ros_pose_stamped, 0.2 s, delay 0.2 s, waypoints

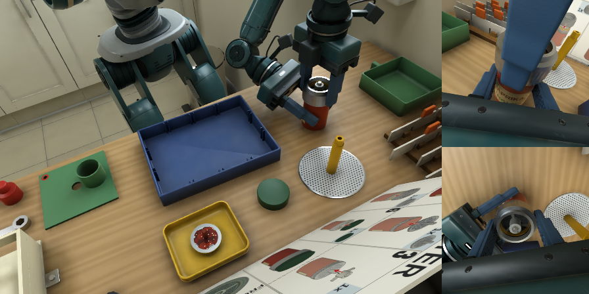R 555 49 89, 1 1 -100, 99 -14 1, 59. L 565 51 38, 94 14 -30, 14 -99 0, 50. Camera 833 -381 496, -55 37 -75, 64 76 -10
right_pose: {position: {x: 0.5553, y: 0.0485, z: 0.0894}, orientation: {x: 0.753, y: 0.657, z: 0.007, w: 0.003}}
right_gripper: {position: 0.0589}
left_pose: {position: {x: 0.5645, y: 0.0515, z: 0.0379}, orientation: {x: -0.805, y: -0.058, z: -0.589, w: 0.043}}
left_gripper: {position: 0.0504}

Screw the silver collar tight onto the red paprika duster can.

right_pose: {position: {x: 0.5546, y: 0.0494, z: 0.0903}, orientation: {x: 0.749, y: 0.662, z: 0.003, w: -0.001}}
right_gripper: {position: 0.0699}
left_pose: {position: {x: 0.5645, y: 0.0513, z: 0.0383}, orientation: {x: -0.805, y: -0.056, z: -0.589, w: 0.045}}
left_gripper: {position: 0.0380}
